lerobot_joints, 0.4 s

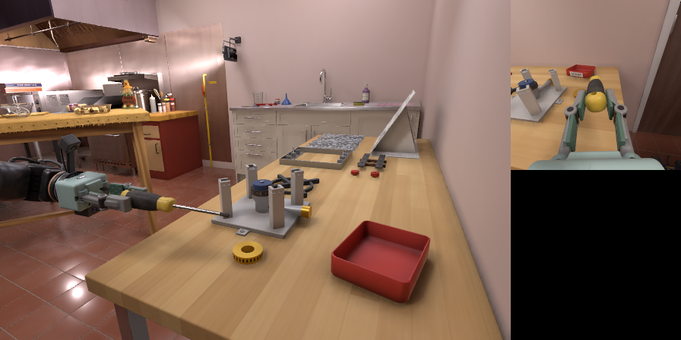R joints -15 69 45 15 -84 -95 -69, 552 -98 130, 14 -99 -7, -99 -14 0, 32. Torso joints 638. Base. Camera 239 -508 311, 85 44 -28, 44 -90 -4
{"j1.pos": -15.1, "j2.pos": 69.5, "j3.pos": 44.7, "j4.pos": 14.7, "j5.pos": -83.9, "j6.pos": -95.0, "j7.pos": -68.7, "grip.pos": 34, "t1.pos": 637.9, "forward.pos": 0.0, "left.pos": 0.0, "turn_left.pos": 0.0}

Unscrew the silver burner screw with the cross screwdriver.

{"j1.pos": -12.5, "j2.pos": 85.5, "j3.pos": 38.2, "j4.pos": 9.2, "j5.pos": -77.9, "j6.pos": -93.2, "j7.pos": -61.7, "grip.pos": 0, "t1.pos": 637.8, "forward.pos": 0.0, "left.pos": 0.2, "turn_left.pos": 0.0}
